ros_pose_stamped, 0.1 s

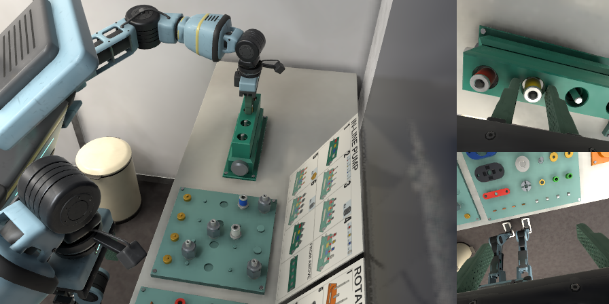R 423 -280 378, 0 0 -100, 0 -100 0, 110. L 547 510 122, 1 0 -100, 0 -100 0, 34. Base. Camera 675 -589 982, -13 71 -69, 99 17 -1
right_pose: {position: {x: 0.4227, y: -0.2800, z: 0.3779}, orientation: {x: 1.000, y: -0.001, z: 0.001, w: 0.002}}
right_gripper: {position: 0.1100}
left_pose: {position: {x: 0.5467, y: 0.5095, z: 0.1216}, orientation: {x: 1.000, y: 0.001, z: 0.004, w: 0.002}}
left_gripper: {position: 0.0340}
base: {forward: 0.0000, left: 0.0000, turn_left: 0.000}

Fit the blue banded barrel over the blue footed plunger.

left_pose: {position: {x: 0.5471, y: 0.5070, z: 0.1376}, orientation: {x: 1.000, y: 0.001, z: 0.004, w: 0.002}}
base: {forward: 0.0000, left: 0.0001, turn_left: 0.000}
